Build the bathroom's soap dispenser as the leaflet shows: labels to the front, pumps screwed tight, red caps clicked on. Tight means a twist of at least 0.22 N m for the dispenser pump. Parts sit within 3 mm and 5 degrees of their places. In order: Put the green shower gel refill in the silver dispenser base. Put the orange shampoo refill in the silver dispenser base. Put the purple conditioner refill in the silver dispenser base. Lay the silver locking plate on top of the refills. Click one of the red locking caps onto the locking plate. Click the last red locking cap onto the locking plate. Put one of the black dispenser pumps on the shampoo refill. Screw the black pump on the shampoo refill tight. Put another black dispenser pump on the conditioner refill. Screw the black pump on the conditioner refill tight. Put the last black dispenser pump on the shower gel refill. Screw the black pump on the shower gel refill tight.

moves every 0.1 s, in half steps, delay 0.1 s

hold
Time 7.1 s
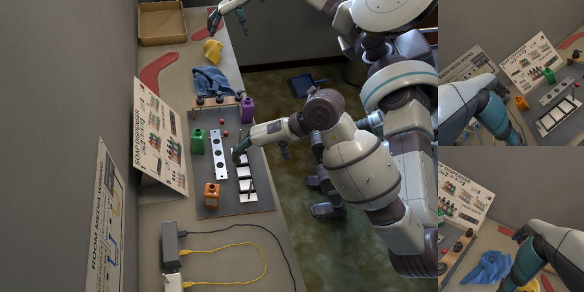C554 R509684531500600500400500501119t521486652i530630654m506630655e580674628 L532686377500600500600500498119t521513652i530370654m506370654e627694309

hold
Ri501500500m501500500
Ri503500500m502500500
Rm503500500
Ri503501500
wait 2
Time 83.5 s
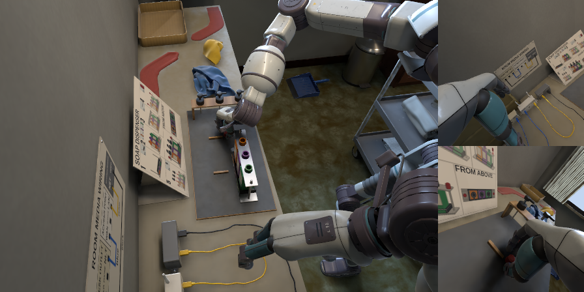C554 R507756455500600500453500588026t522536652i534582654m509581654e572656522 L531636291500600500600500498119t521513652i530370654m506370654e627647226

Rt500503500i500496500m500495500
Rt500504500i500496500m500495500
Rt500505500i500496500m500495500
Ri500496500m500495500
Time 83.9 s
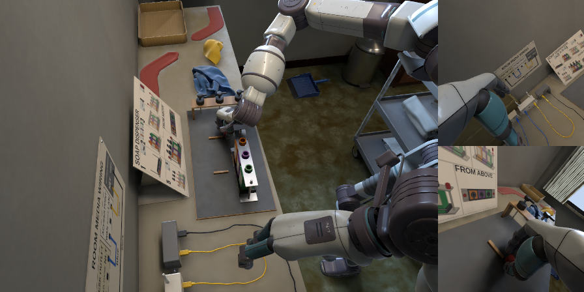C554 R507756455500600500453500588017t522539653i534577654m509576654e572656522 L531636291500600500600500498119t521513652i530370654m506370654e627647226

Rt500504500i500496500m500495500
Rt499499500i500496500m500500499
Ri500496500m500501499
Ri500495500
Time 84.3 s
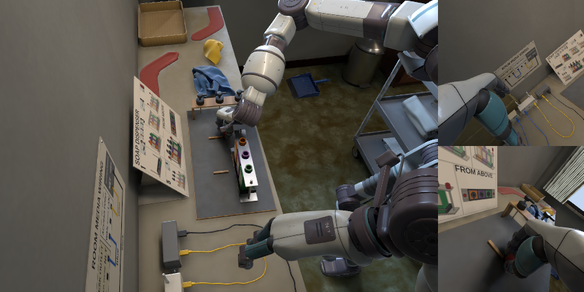C554 R507756455500600500453500588012t522541654i534573654m509573655e572656522 L531636291500600500600500498119t521513652i530370654m506370654e627647226

Ri500495500
Ri500495500
Rt501505499i500499499
Rt501509498i499499499m500498500
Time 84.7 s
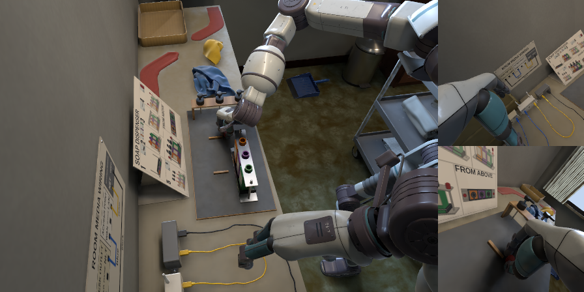C554 R507756455500600500453500588012t521539654i534568655m509574654e572656522 L531636291500600500600500498119t521513652i530370654m506370654e627647226

Rt501508498i499500499
Ri499498499
Ri499496499m500497499
Rt501506498i499495498
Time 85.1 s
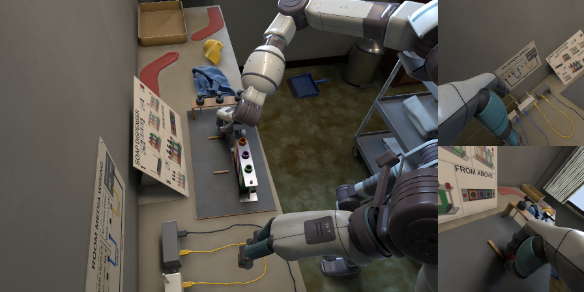C554 R507756455500600500453500588009t521542653i534570655m509574655e572656522 L531636291500600500600500498119t521513652i530370654m506370654e627647226

Rt501507498m500496498
hold
R500494500
R500482500e498486504
